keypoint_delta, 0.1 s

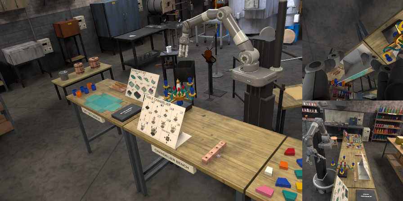R 200 707 2267, -25 97 -2, -6 -4 -100, 47, tips 0 -36 176, 30 122 160, 0 34 178, -30 119 162. Base. Camera 1958, -6 46 89, 99 14 0

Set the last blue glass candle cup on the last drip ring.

done
